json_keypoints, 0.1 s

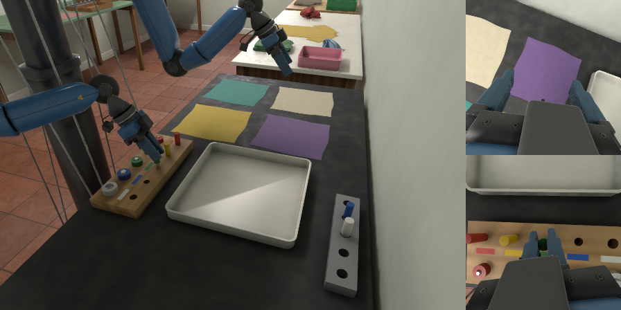R 277 -94 85, 49 10 -86, 21 -98 0, 17. L 570 291 250, 57 10 -82, 17 -98 0, 92. Base. Camera 711 -716 594, -25 78 -58, 95 31 0
{"right": {"points": [217.6, -106.0, 188.4, 273.0, -75.7, 84.7, 280.7, -111.6, 84.8]}, "left": {"points": [501.7, 279.1, 348.1, 579.4, 235.9, 250.0, 560.0, 346.1, 250.0]}, "base": [0.0, 0.0, 0.000]}

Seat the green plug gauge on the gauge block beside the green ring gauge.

{"right": {"points": [217.7, -106.0, 186.1, 273.8, -79.0, 82.5, 280.1, -108.3, 82.6]}, "left": {"points": [501.9, 279.1, 348.0, 579.6, 235.9, 249.9, 560.1, 346.1, 249.9]}, "base": [-0.1, -0.1, 0.000]}
